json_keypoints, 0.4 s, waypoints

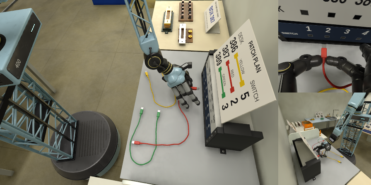R 840 -42 913, 66 -22 -72, -27 -96 4, 6, tips 0 -17 158, 30 95 176, 0 12 161, -30 95 176. Camera 586 -493 1625, -2 55 -83, 99 -11 -9
{"arm": {"points": [760.2, -15.9, 998.6, 843.4, -29.8, 912.3, 836.3, -54.8, 913.3], "thumb": [0.0, -17.3, 158.2], "index": [30.3, 94.8, 176.2], "middle": [0.0, 12.1, 160.6], "ring": [-30.3, 94.6, 176.2]}}

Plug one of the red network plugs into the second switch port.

{"arm": {"points": [767.9, -14.9, 997.4, 850.5, -32.6, 911.6, 844.9, -51.8, 912.5], "thumb": [0.0, -5.3, 150.2], "index": [30.3, 90.8, 178.2], "middle": [0.0, -3.9, 152.6], "ring": [-30.3, 90.6, 178.2]}}
